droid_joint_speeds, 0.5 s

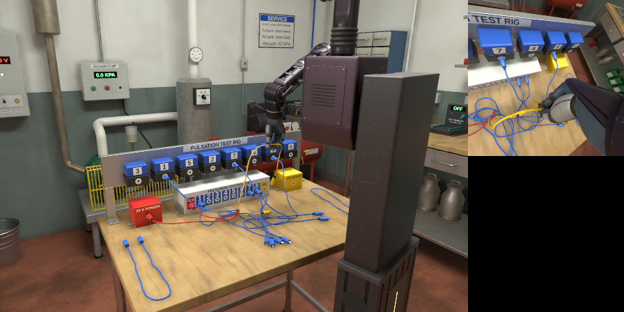R joints 110 40 -127 131 -101 73 -19, 380 -124 1090, -9 42 -90, 30 -85 -42, 0, tips 12 35 105, 18 40 105, 4 38 105, -11 38 102, -22 40 92. Torso joints 833. Base. Camera -391 826 1414, 68 -68 -28, -71 -71 0

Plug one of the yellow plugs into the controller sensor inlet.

[0.18, -0.49, 0.09, -0.32, 0.39, -0.07, -0.14, 1.00, 0.000, 0.000, 0.000, 0.000, 0.000, 0.000, 0.000, 0.000, 0.000, 0.000, 0.000, 0.000, 0.000, 0.000, 0.000, -0.001, 0.000, 0.000, 0.000]
